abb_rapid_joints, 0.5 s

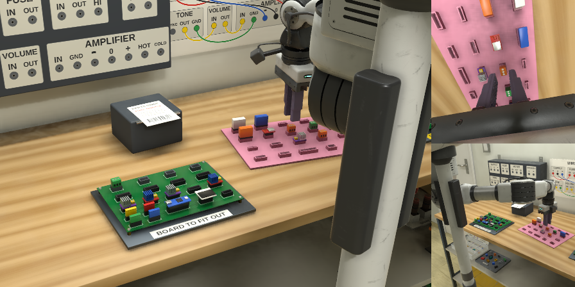R joints 89 96 -103 96 -85 76 -60, 634 -355 58, 0 0 -100, 91 -41 0, 22. Torso joints 611. Base. Camera -144 604 628, 64 -61 -47, -68 -73 2
MoveAbsJ [88.9,96.4,-103.1,96.4,-84.8,76.3,-59.8], vmax, fine, tool0;
g_MoveTo 21.7;
Set_torso [611.1];
Set_base [0.0,0.0,0.0];

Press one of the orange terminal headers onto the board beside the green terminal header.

MoveAbsJ [88.3,94.7,-105.3,95.8,-87.1,74.5,-58.8], vmax, fine, tool0;
Set_base [-0.1,0.0,0.0];
